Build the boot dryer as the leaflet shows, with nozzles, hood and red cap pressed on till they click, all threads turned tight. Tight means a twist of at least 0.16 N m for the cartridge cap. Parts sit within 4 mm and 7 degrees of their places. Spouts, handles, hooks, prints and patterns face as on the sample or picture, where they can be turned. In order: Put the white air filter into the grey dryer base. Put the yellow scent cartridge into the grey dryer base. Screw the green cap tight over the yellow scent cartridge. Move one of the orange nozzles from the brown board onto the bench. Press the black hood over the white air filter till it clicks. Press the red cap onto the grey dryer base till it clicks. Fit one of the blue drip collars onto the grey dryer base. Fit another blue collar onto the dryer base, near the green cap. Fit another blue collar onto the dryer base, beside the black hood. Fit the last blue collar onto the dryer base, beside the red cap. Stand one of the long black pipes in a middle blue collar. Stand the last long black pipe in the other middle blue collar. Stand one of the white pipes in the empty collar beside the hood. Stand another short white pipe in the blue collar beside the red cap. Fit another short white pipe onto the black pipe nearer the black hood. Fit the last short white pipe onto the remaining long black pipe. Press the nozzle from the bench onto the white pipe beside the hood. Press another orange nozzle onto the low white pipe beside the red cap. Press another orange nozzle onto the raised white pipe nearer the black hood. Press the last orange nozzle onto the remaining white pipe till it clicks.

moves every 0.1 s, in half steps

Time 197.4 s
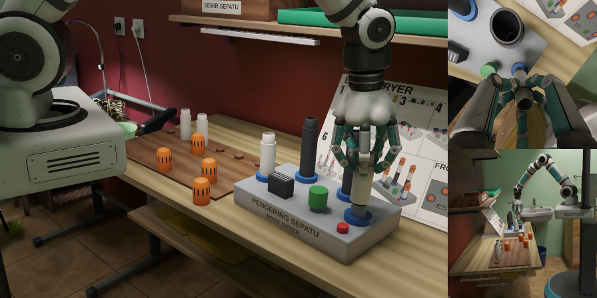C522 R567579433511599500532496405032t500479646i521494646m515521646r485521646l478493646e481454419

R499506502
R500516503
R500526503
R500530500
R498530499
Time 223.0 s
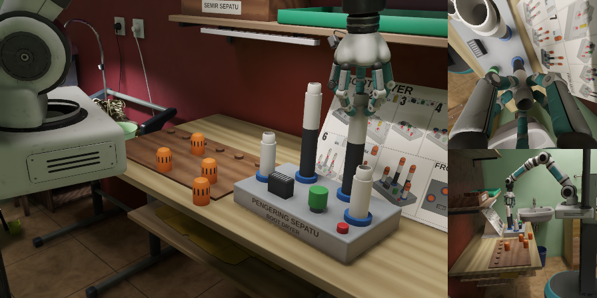C522 R569557457510599503581494442039t500474646i525492646m517522646r484523646l474492646e476451425

R498480499t500489500i510497500m506509501r493509501l490496500
R498462496m504507500r495506500l492497500
R490446497500498500500m501503500r498503500
R478442499499498502500r500499500l499499500
R450456503r500499500
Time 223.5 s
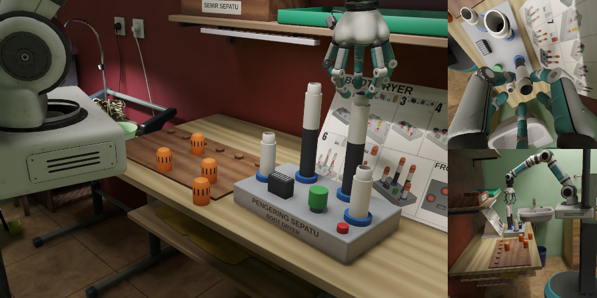C522 R566546457509600503582494443056t500465646i534489646m521529646r479529646l466489646e471448424

R425482507
R408508509500498503500
R404528511499498504500
R406544512499498504500
R409552515499498504500
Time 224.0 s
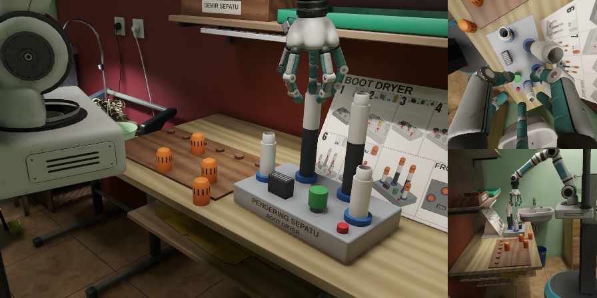C522 R542552460507600503583495444056t500464646i534489646m521529646r478529646l466489646e457441422

R412556517
R414558518499500504500
R415560517
R415560517500498503500
R416560519500498503500
